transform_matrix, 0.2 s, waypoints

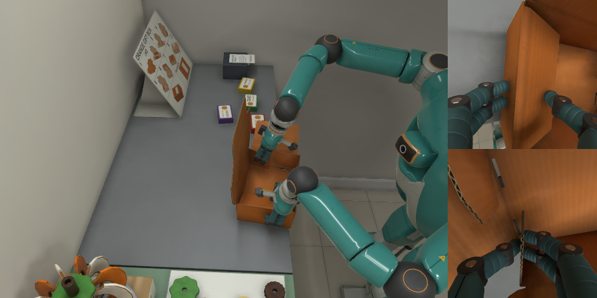R 558 -108 53, 24 -15 -96, 35 93 -6, 0, tips 0 -8 144, 12 7 146, -12 5 146. L 534 114 57, 21 -36 -91, -11 -93 34, 44, tips 0 36 145, 12 -24 146, -12 -26 146. Base. Camera 640 808 920, 4 -74 -67, -100 -5 0
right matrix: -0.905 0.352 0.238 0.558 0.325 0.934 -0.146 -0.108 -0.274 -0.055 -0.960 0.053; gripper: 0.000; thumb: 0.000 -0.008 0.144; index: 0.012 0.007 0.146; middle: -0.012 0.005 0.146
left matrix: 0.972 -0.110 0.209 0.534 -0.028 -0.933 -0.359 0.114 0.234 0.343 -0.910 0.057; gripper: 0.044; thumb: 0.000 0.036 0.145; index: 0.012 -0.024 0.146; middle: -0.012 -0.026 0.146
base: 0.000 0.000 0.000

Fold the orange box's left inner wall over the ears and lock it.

right matrix: -0.910 0.348 0.227 0.558 0.323 0.936 -0.143 -0.108 -0.262 -0.057 -0.963 0.048; thumb: 0.000 0.021 0.125; index: 0.012 -0.023 0.126; middle: -0.012 -0.010 0.139
left matrix: 0.963 -0.158 0.216 0.540 -0.081 -0.942 -0.327 0.112 0.255 0.297 -0.920 0.050; gripper: 0.027; thumb: 0.000 0.033 0.145; index: 0.012 -0.021 0.146; middle: -0.012 -0.022 0.145
